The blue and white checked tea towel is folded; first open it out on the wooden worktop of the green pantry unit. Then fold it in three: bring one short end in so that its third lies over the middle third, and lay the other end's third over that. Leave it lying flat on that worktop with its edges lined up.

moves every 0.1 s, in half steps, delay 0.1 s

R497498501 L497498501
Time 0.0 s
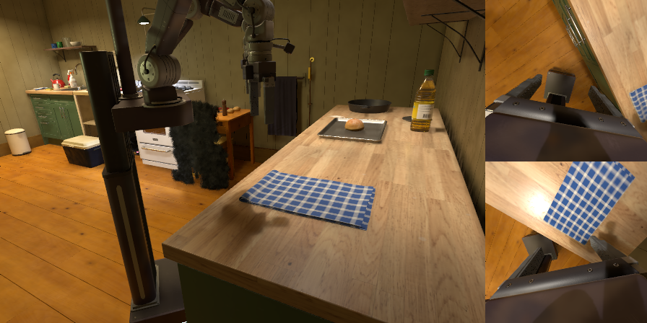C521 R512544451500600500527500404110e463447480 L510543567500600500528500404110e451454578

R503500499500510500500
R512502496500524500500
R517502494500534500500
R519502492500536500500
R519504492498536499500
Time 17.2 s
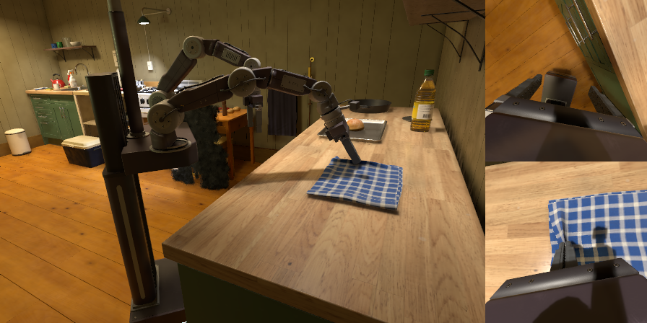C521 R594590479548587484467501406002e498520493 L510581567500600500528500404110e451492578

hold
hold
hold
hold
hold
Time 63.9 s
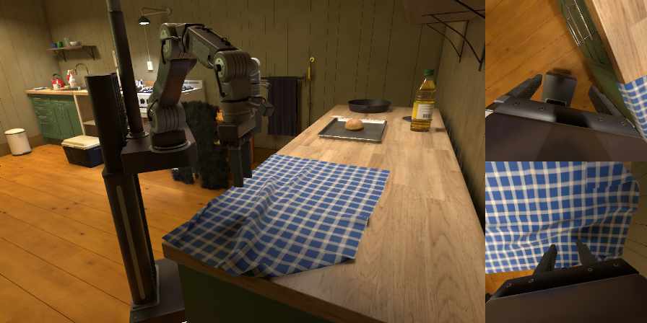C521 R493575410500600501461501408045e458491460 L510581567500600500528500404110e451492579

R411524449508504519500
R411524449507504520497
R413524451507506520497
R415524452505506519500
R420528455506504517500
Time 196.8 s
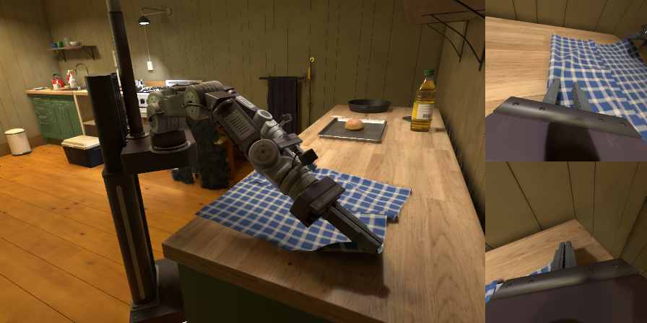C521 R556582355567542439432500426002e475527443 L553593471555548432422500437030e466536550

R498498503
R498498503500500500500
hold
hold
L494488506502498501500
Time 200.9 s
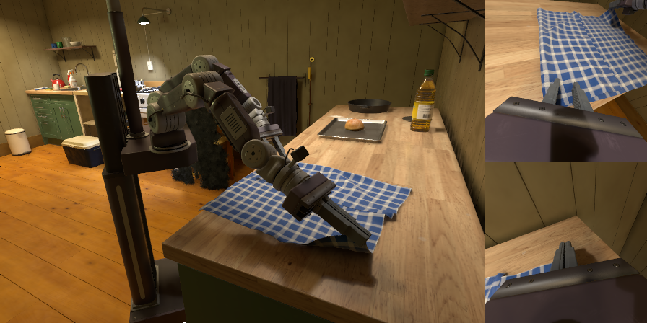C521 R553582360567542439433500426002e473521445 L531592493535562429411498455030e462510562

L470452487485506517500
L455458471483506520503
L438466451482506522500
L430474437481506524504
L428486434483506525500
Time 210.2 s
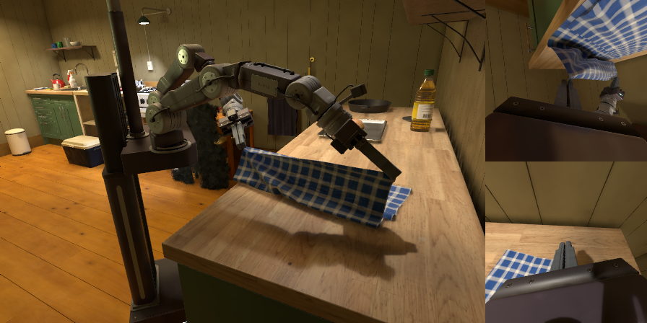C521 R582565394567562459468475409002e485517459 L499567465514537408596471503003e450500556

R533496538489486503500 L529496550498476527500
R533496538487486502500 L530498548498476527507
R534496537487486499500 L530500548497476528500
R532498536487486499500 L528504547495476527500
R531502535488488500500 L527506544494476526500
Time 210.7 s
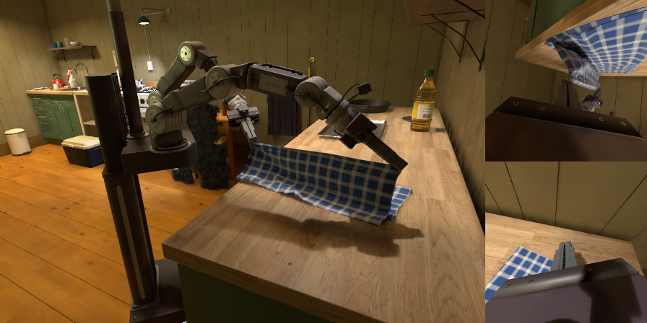C521 R591565404570560462480465409002e488518463 L508567477524538411597496525002e451497561

R532508536488488500500 L526512543494476526500
R532514536487486499500 L524518545493476528500
R531518535487486499500 L523522544493474528500
R530520532487486499500 L523524544493474528500
R528518531487486499500 L522526541491474527500
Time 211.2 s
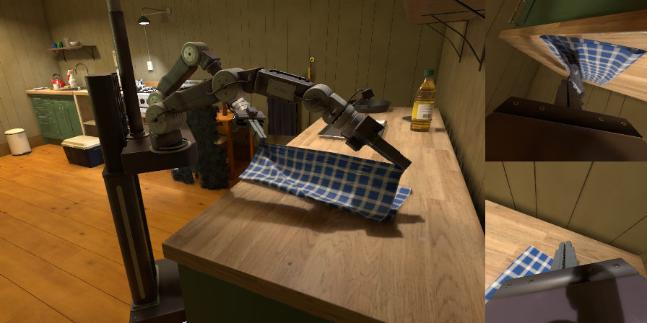C521 R599570414574557464492455411002e492521467 L516571487535538414587522545002e453498564

R528520528487486499500 L520526540491474527500
R526520527488488497500 L519526539491476527500
R525520524486488496500 L517526538491476527500
R524520522486488496500 L515528537489476526500
R524520522488490497500 L515528534487476525500
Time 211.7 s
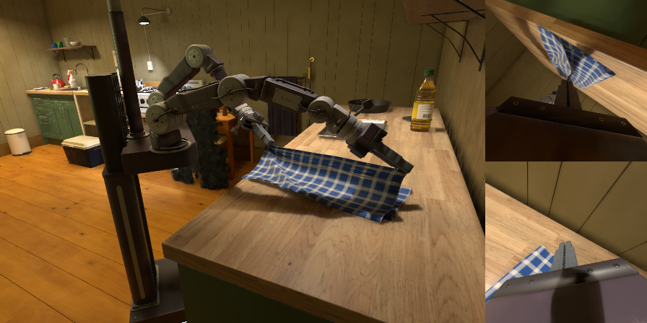C521 R605576422577554467501446416002e495526470 L524577495545538419567546558002e457501566

R520520521488490497500 L513528533487476525500
R518518520489490496500 L513528533488476523500
R518518520489490496500 L511528532487476522500
R519518518489492496500 L509526531486476524500
R516518516489492496500 L509524528484478523500
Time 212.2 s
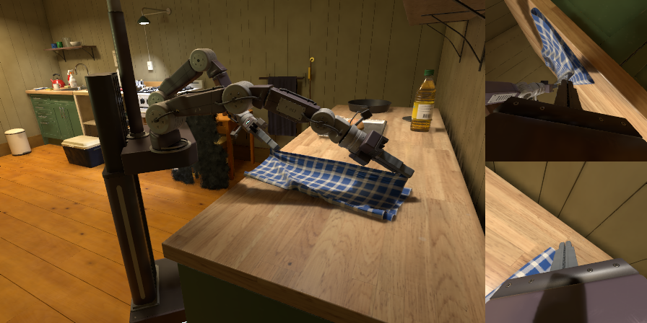C521 R610583428581550468507439421002e498532472 L529584502555536425541567562002e460505566

R515516514489494496500 L506524525483480520500
R510510511491496495500 L500518519489486514500
R504502505 L496508511498494508500
hold
L490502506502500501500
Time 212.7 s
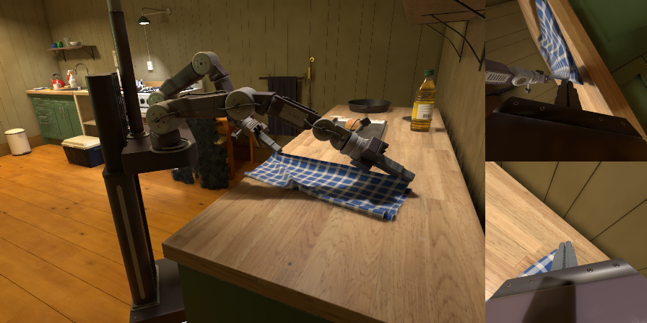C521 R613586430582547469509435425002e499535473 L531587505559535428527576559002e462507566

hold
L491502507
hold
hold
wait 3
R503498502498498496500 L497504510501498503500
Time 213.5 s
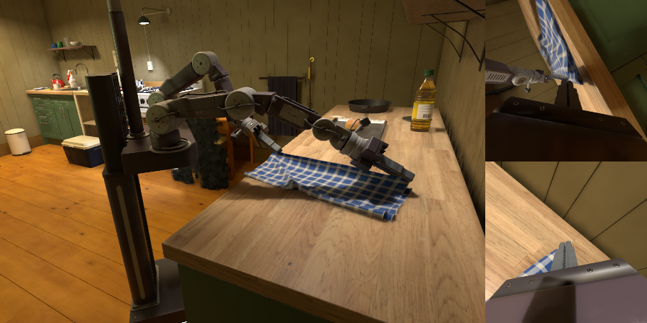C521 R613586431582547468509435425002e499535473 L531587505560535428527576559002e462507565

R508500507 L503506514500492504500
R510504511499496497500 L509508517499488506500
R512506512499496497500 L510508518498486508500
R508504510499496497500 L507506516497488505500
R505500508498496499500 L503504511498492503500
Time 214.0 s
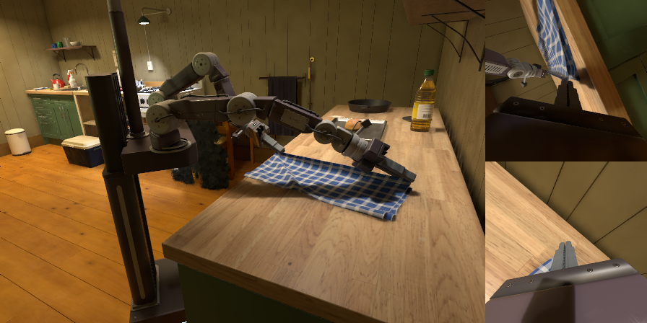C521 R615588433584546470510434425002e500540474 L535589508565536433517579559002e462508565

R502496504 L498502508
hold
hold
hold
R498498499493496500500 L495500504492494509500
R498498499486492503500 L495502504483488518500
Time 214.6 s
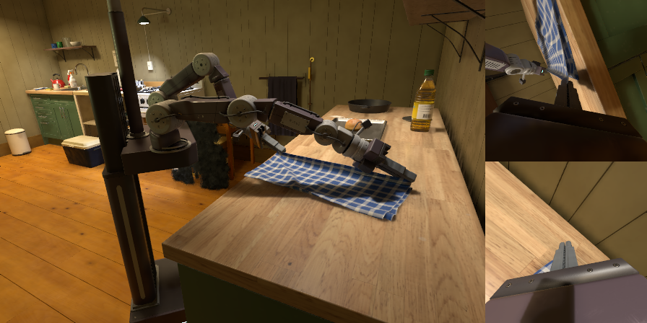C521 R616588434584546471511434426002e500542474 L536589508566535434514580558002e462508564

R498496499484492504500 L495502504477486523500
R497496501481490505500 L497502505476486525500
R497496501481490505500 L498502503476484525500
R497496501481490505500 L498502503474484524500
R497498501481490505500 L498502503474484524500
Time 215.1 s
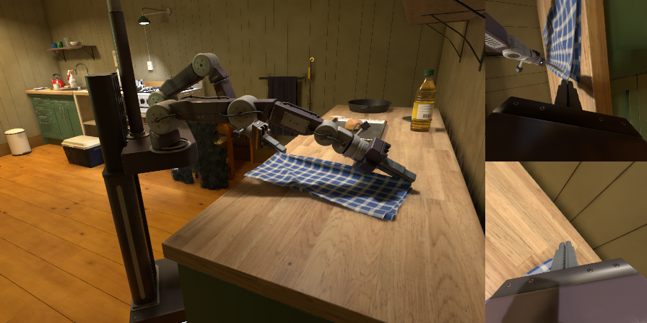C521 R616588434584546471521424438002e500542474 L536589508568535436489592538002e462509564

R497496501481490505500 L498502503475486522500
R497498501483490506500 L498502503475486522500
R497498501484492504500 L498502503476486521500
R497498501486494503500 L496502502481490517500
R497496501489494503500 L496500502486492512500
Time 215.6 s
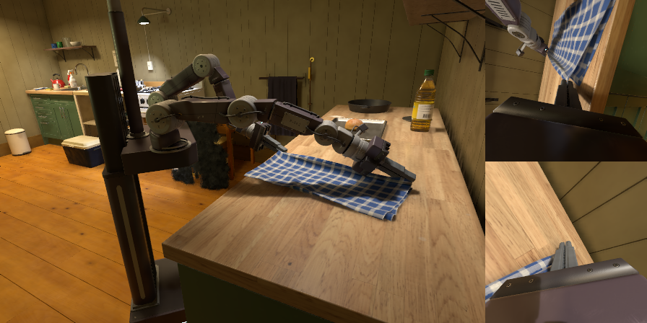C521 R616589434584546471529417453002e500542474 L537590509569534437466593514002e463510563

hold
hold
L495500501500500500500
hold
R498496499501500498500
R497494501512506496500
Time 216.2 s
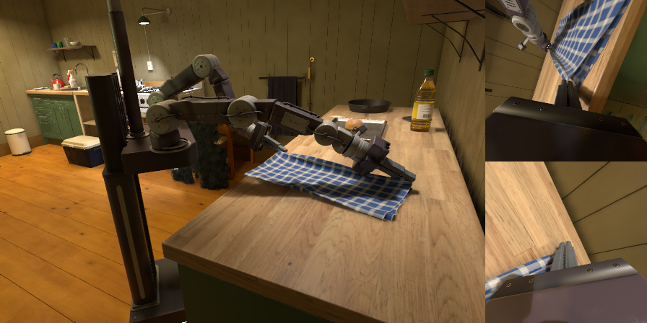C521 R616589434584546471531416456002e500542474 L537590509570534437462592508002e463510563

R497492501524514491500
R499490502529518490500
R499492502530518488500
R498492503530516488500
R496490502532516489500 L497498501
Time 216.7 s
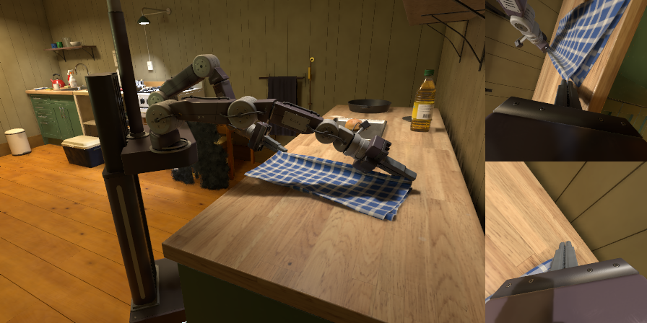C521 R617588435584546471518427435002e500542474 L537590509570535437462592508002e463510563

R496492502532518489500
R496494502532518489500
R498496503532518489500
R498496503532518489500
R498496503530516488500
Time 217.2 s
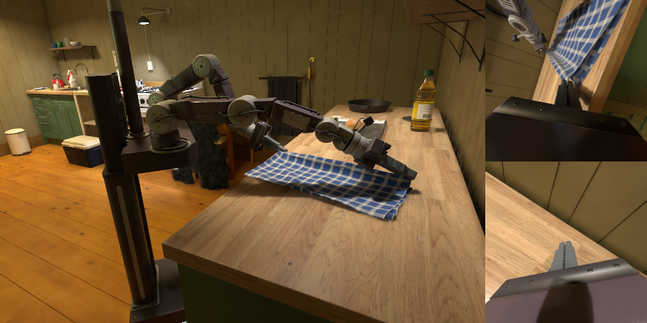C521 R617587435584547472500449414002e500542474 L537590509570535437462592508002e463510563

R496496502528514489500
R496496502517510494500
hold
hold
hold
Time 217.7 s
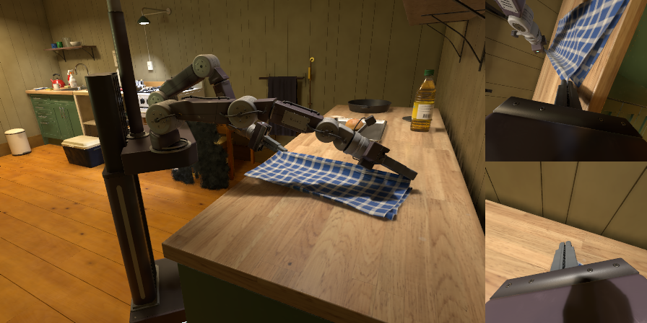C521 R617586435584546472489464408002e500542475 L537590509570535437462592508002e463510563

hold
hold
R495496501
R493496500
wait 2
R496496502
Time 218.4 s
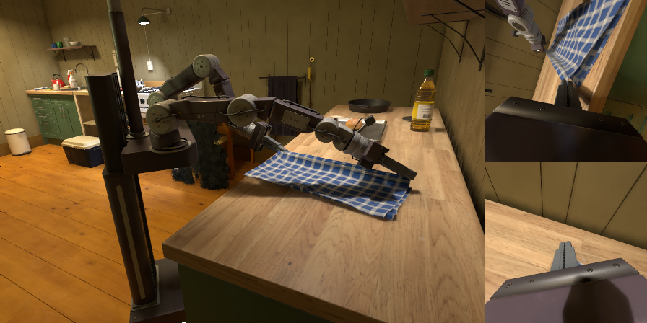C521 R617586435584546472489463408002e500541474 L537590509570535437462592508002e463510563

hold
R498496503501500498518 L496496502500500500516
L496492502
R497496505500500500500 L495490504
R498496508 L496490507
R499494513 L496492511
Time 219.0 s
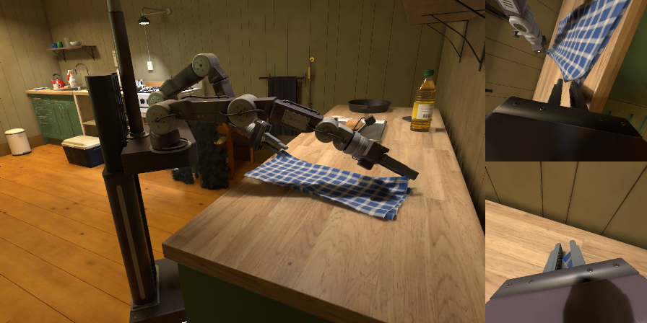C521 R617586436584546472489464407020e500541475 L537589509570535437462592508018e462509564

R500490519500498500500 L494494522501502498500
R500482523502498501500 L492496533504502498500
R497474528507500504500 L492492544509504496500
R488462528513502510500 L488484556515506495500
R473446526517506515500 L481472563521510492500
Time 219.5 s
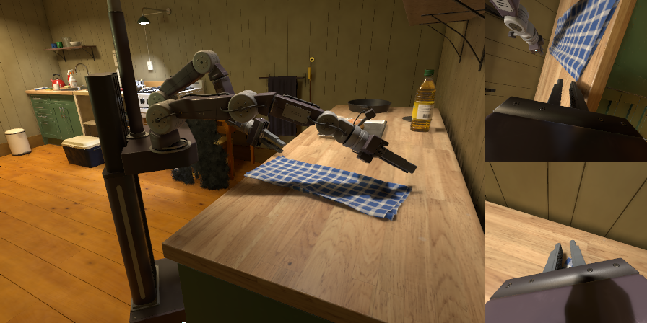C521 R617581441582551474490468406020e500536477 L535587519569537438465592516018e461504570

R458434519520510517500 L475462565528516491500
R443428510523516516500 L471452564532518493500
R434434501524518514500 L470450559532518493500
R432446492522518513500 L470456547533518492500
R445464491517514510500 L476468532527514493500
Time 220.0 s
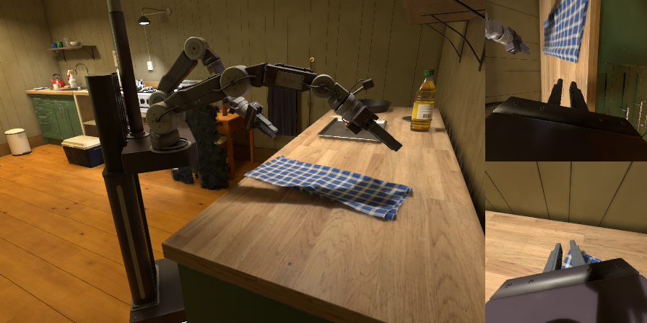C521 R603565443572566476481486403020e494516478 L528576534563549440476586545018e449490581

R471482494 L488482516
hold
L502500501500500500500
hold
hold
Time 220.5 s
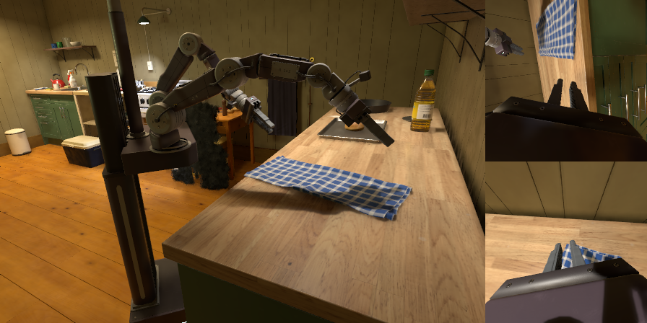C521 R600563442569568476478489403020e492513478 L527574536562552441479583551018e446488582

L495496501
R494498499500502500524
R479506481503506499500
R462516459504512500500
R449530444507518500500
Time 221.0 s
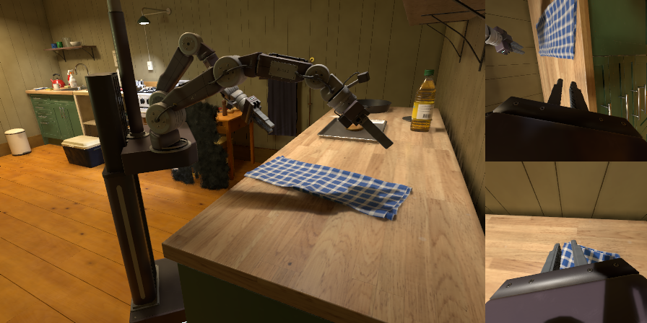C521 R596565438568569475474490404044e490510476 L527574536562552441479583551018e446488582

R445542439509520501500
R449552441509520501500
R454558445509520501500
R463560452507516500500
R472560460504512498500
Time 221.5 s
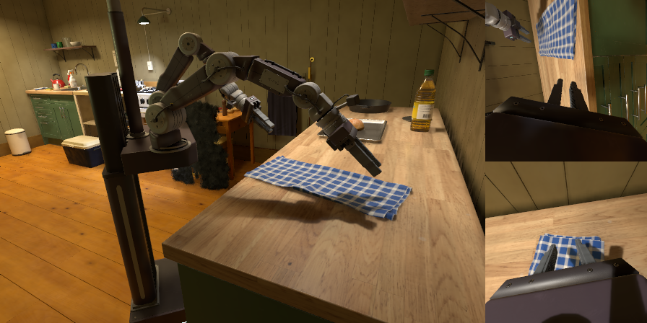C521 R585580423563571469458498409044e487510470 L527574536562552441479583551018e446488582

R481556470501510498500
R486548477501506498500
R489538487
R494528494500502500500
R497514498
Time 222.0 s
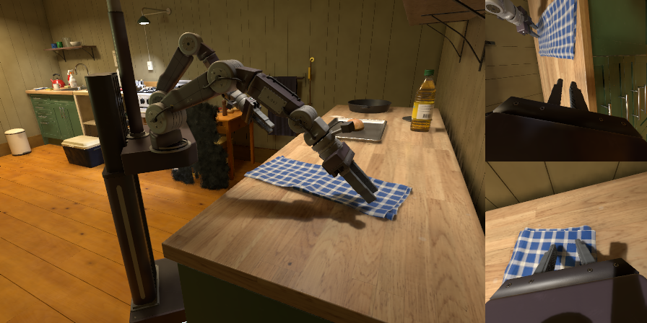C521 R582592417562571467453500412044e489515467 L527574536562552441479583551018e446488582

hold
hold
hold
hold
hold
R499498502
hold
R499498502
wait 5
R499500502
hold
R504500498
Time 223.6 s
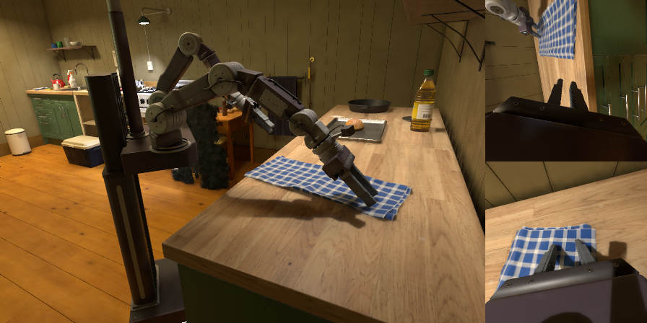C521 R582593417562571466453500412044e489516467 L527574536562552441479583551018e446488582

R509500493
R513500489
R515500486
R515500486
R514500488
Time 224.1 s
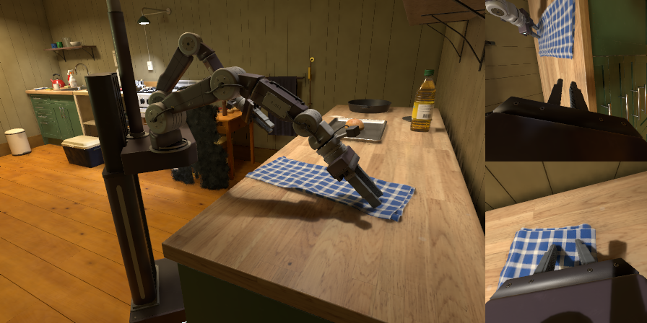C521 R585593414562571466453500412044e491522465 L527574536562552441479583551018e446488582

R511502490
R506500494
R502500497
hold
hold
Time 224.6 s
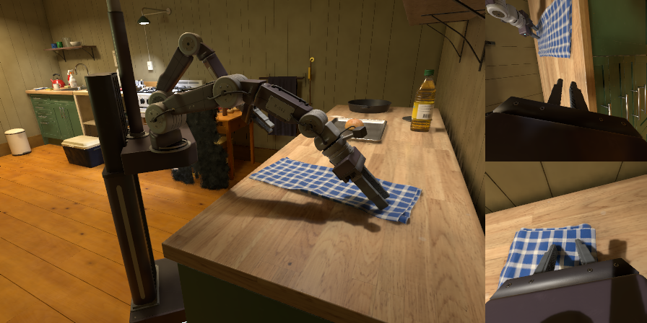C521 R588593412562571466453500412044e492525464 L527574536562552441479583551018e446488582

hold
R496482502 L497498501500500500515
R493460503502500501500 L497498501500500500537
R482438503 L497498501
R468426502501502503511 L496498502500500500538
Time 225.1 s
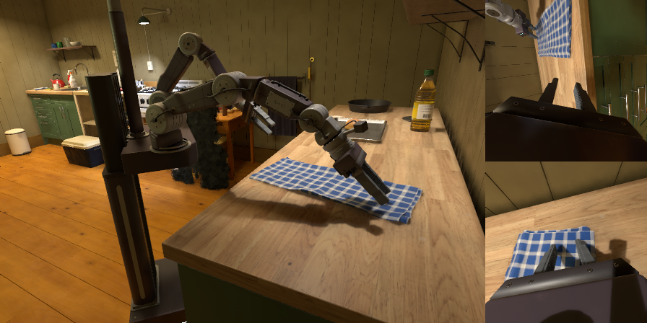C521 R586587413562571467453500412044e490520465 L527574536561552441478583551055e446488582

R452424499501506505500
R439428494503508507519 L496498502501500498522
R426434488505510508500
R415440482505512508508 L497498501498500499511
R408446478505514508500
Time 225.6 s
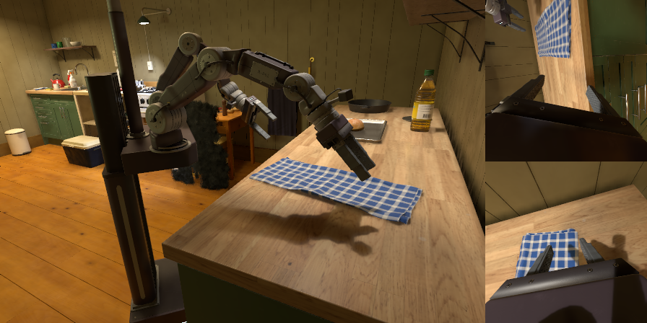C521 R570569410556575465446500416071e479502467 L527574536562552441479583551110e446488582

R406452479505514508508 L499498502500500500500
R404460478505514508500
R402466477505514508508
R400472476505514508500
R399474475505514508507
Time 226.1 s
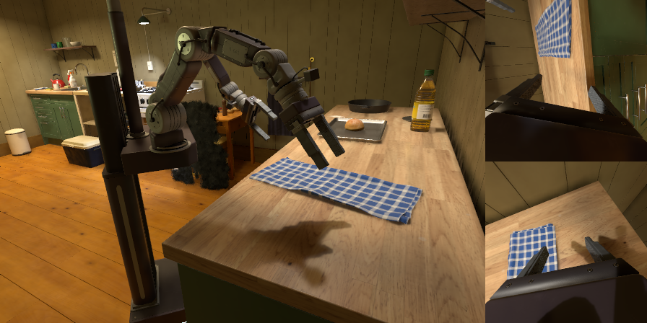C521 R545559404547580462436500423087e465490470 L527574536562552441479583551110e446488582

R400476473506516506500
R401480474506516506508
R411484477505516508500
R422486482505514508508
R437490488504512505500
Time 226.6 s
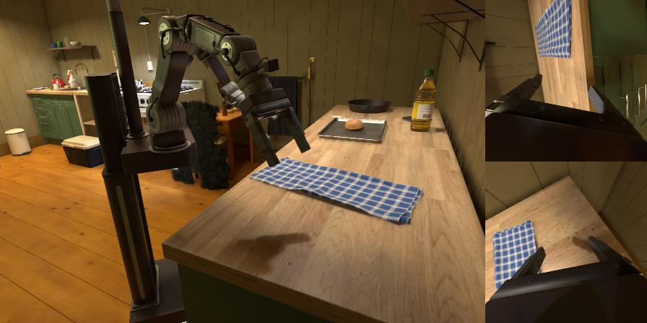C521 R521554397537584460427500432110e454484472 L527574536562552441479583551110e446488582

R451494492502510504500
R472496497
R488496500502502501500
hold
hold
